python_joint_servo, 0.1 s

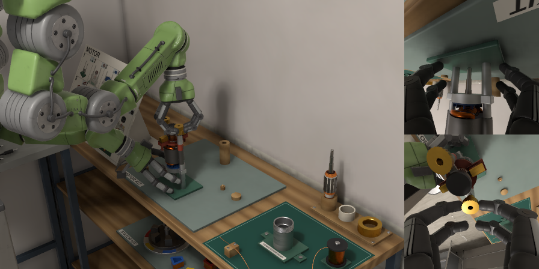R joints -18 -24 82 53 101 161 150, 432 -109 204, -7 -15 -99, 90 -44 0, 20, tips 18 -19 131, 18 17 131, -18 13 130, -18 -13 130. L joints -40 -11 -11 110 156 47 96, 430 -49 41, 65 -37 -66, 48 88 -2, 92, tips 18 54 147, 18 -55 146, -18 -54 147, -18 54 147. Torso joints 802. Base. Camera -329 -1300 927, 51 73 -46, 81 -59 -5
right.servo_j([-0.321, -0.423, 1.433, 0.928, 1.762, 2.809, 2.618])
right.gripper.move(0.020)
right.move_thumb(0.018, -0.019, 0.131)
right.move_index(0.018, 0.017, 0.131)
right.move_middle(-0.018, 0.013, 0.130)
right.move_ring(-0.018, -0.013, 0.130)
left.servo_j([-0.696, -0.191, -0.192, 1.918, 2.714, 0.821, 1.668])
left.gripper.move(0.092)
left.move_thumb(0.018, 0.054, 0.147)
left.move_index(0.018, -0.055, 0.146)
left.move_middle(-0.018, -0.054, 0.147)
left.move_ring(-0.018, 0.054, 0.147)
torso.move(0.802)
base.move(0.000, 0.000, 0.000)

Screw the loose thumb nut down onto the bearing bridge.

right.servo_j([-0.317, -0.420, 1.431, 0.925, 1.766, 2.806, 2.612])
right.gripper.move(0.005)
right.move_thumb(0.018, -0.014, 0.129)
right.move_index(0.018, 0.010, 0.128)
right.move_middle(-0.018, 0.010, 0.128)
right.move_ring(-0.018, -0.010, 0.128)
left.servo_j([-0.716, -0.178, -0.203, 1.885, 2.657, 0.817, 1.708])
left.gripper.move(0.103)
left.move_thumb(0.018, 0.053, 0.147)
left.move_index(0.018, -0.066, 0.146)
torso.move(0.801)
